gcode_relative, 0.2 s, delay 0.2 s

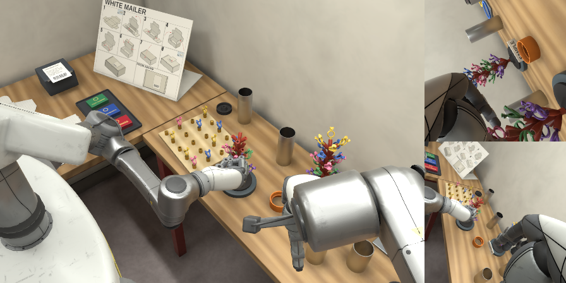R 388 -197 389, 0 0 -100, 71 70 0, 104, tips 9 -10 133, 25 112 135, 7 113 135, -11 113 131. L 569 139 144, 79 57 -23, -59 81 1, 7, tips 16 -34 134, 16 -67 136, 7 -48 70, -11 -46 62. Base. Camera 69 -405 960, 43 56 -71, 77 -64 -3

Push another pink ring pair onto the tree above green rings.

T2 G91 G1 X0.0 Y0.0 Z0.0 A0.0 B0.0 C0.0 S8.9
T2 M100 (index) -0.1 -0.9 0.4
